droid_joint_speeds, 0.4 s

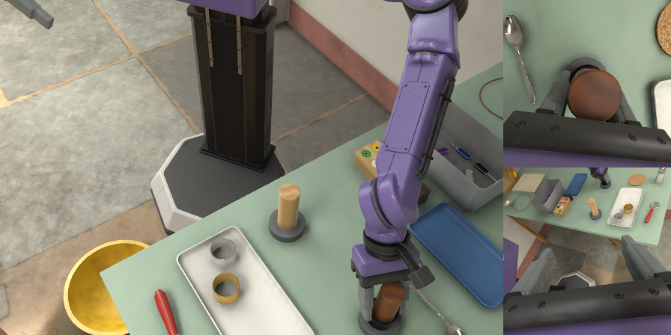R joints 121 59 78 118 129 59 -49, 420 -38 394, 0 82 -58, 99 -9 -12, 94. L joints 109 66 38 75 77 49 33, 562 580 50, 32 22 -92, 57 -82 0, 47. Torso joints 747. Camera 969 518 857, -58 -25 -78, -39 92 0

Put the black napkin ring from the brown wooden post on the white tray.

[0.00, 0.00, 0.00, 0.00, 0.00, 0.00, 0.00, 0.00, 0.30, 0.10, -0.05, 0.13, -0.12, 0.26, -0.12, 0.59, 0.000]
